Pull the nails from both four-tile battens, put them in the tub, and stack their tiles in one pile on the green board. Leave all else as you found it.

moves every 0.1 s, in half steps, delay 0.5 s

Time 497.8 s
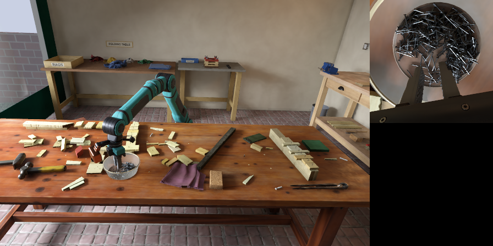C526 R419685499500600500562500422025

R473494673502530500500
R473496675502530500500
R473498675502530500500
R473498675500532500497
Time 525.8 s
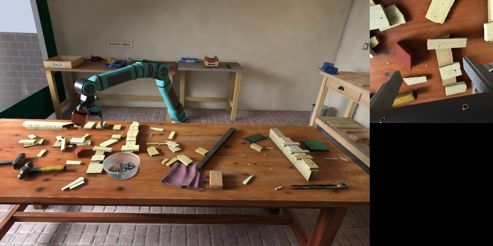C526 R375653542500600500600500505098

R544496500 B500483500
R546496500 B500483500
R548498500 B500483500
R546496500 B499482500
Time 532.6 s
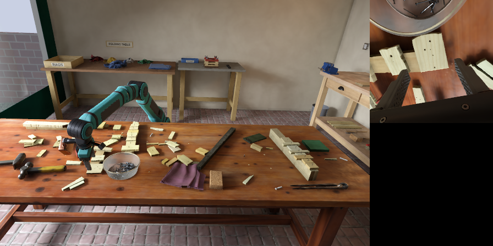C526 R388679494498596527508527404073

hold
hold
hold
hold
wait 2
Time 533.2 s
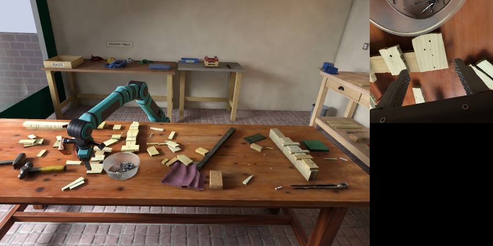C526 R388679494498596527508527404073

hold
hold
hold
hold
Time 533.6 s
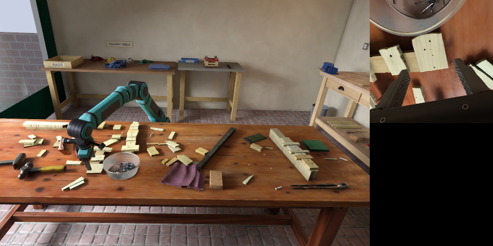C526 R388679494498596527508527404073

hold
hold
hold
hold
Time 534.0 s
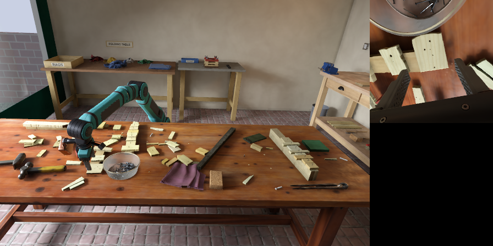C526 R388679494498596527508527404073

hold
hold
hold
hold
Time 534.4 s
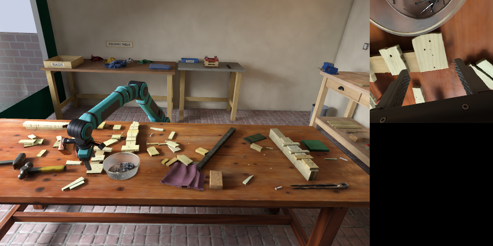C526 R388679494498596527508527404073

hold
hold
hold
R507516509
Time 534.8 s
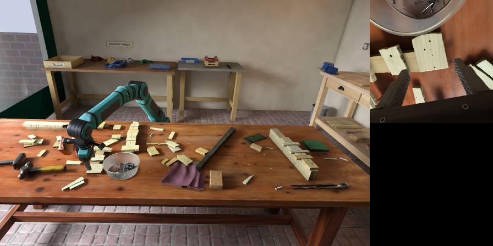C526 R388679494498596527508527404073

R512536517
R515548520
R513550520
R508542517
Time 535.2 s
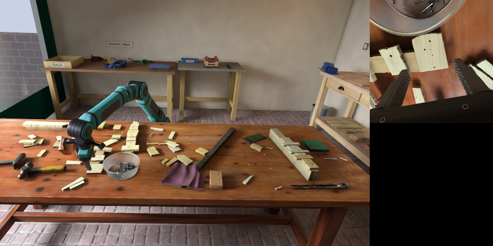C526 R388679494498596527508527404073

R506532513
R503522508
R501514506
R501506504
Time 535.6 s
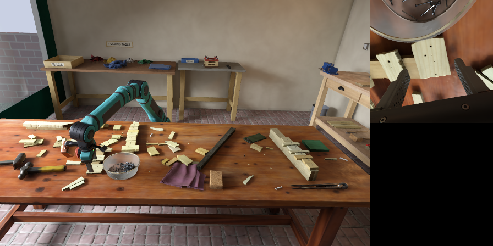C526 R389685496498596527508527404073

hold
hold
R502498502500502500460
R502498502500502500460
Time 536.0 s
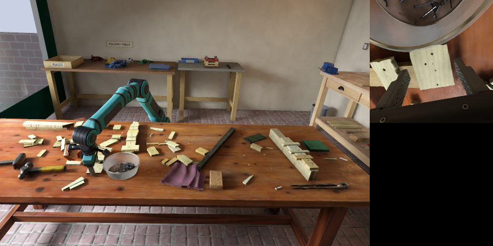C526 R390690498498596527508527404073

R502498502500500500460
R502498502498500500490
R502498502498500500490
R502496502500500500490
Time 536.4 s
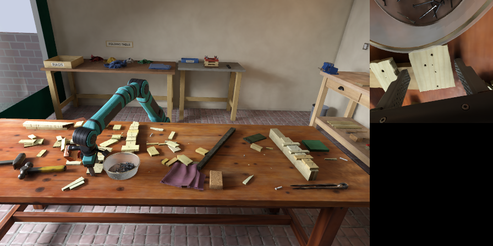C526 R389691498498596527508527404073

R502498502500500500500
hold
hold
hold
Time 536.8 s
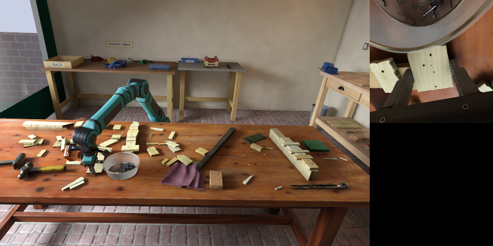C526 R390691498498596526507526404057

hold
hold
hold
hold
